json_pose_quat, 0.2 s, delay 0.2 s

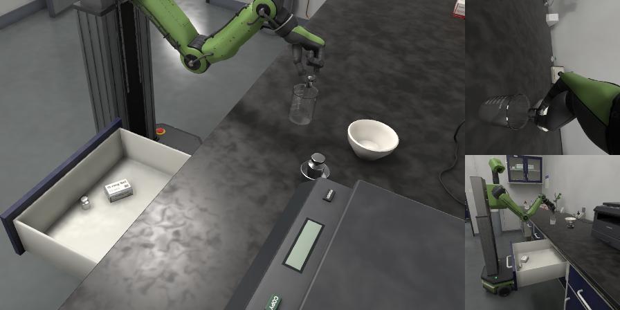R 643 -136 354, 40 -41 -82, 71 70 0, 3, tips 15 34 124, 16 58 126, 7 45 63, -10 43 57. Camera 867 -1163 981, -29 69 -67, 90 44 7
{"arm": {"position": [0.643, -0.136, 0.354], "rotation": [0.277, 0.367, 0.881, -0.115], "gripper": 0.003, "thumb": [0.015, 0.034, 0.124], "index": [0.016, 0.058, 0.126], "middle": [0.007, 0.045, 0.063], "ring": [-0.010, 0.043, 0.057]}}

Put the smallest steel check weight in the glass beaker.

{"arm": {"position": [0.642, -0.137, 0.325], "gripper": 0.000, "thumb": [0.016, 0.042, 0.122], "index": [0.017, 0.050, 0.123]}}
